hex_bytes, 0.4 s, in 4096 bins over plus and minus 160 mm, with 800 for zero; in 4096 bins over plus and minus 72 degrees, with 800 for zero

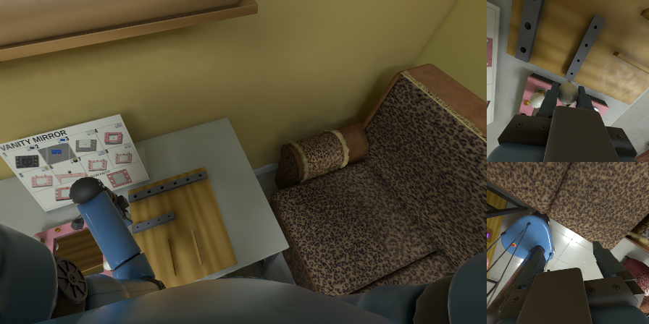R 511 767 -92, 0 100 0, 90 0 -44, 94. L -414 767 261, 0 100 1, 57 1 -82, 36. Base. Camera 884, 0 84 54, 100 0 0

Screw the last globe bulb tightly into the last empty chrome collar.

8008008008008008000004B08927FA8017FF66AFFF800800800
